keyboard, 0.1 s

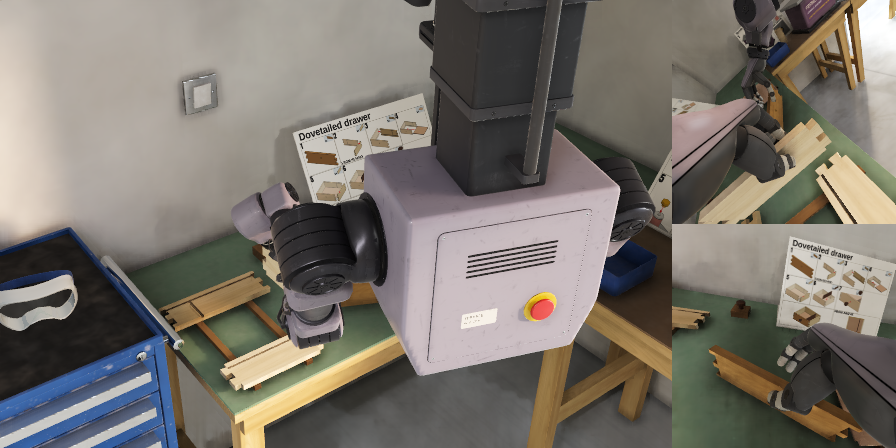R 137 1187 1617, -40 91 -8, -30 -5 95, 38, tips 15 20 125, 23 73 125, 5 73 126, -13 74 121, -34 74 109. L -58 1128 1475, 0 100 0, -88 0 -47, 6, tips 15 -36 124, 21 -57 125, 5 -56 125, -11 -53 122, -29 -53 110. Base. Camera 1281, 0 55 83, 100 -1 0

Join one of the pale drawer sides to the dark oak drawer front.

R> d1 f11 w1 x2 thumb 0 3 0 middle 0 -2 0 ring 0 -2 0 little 0 -2 0 L> x6
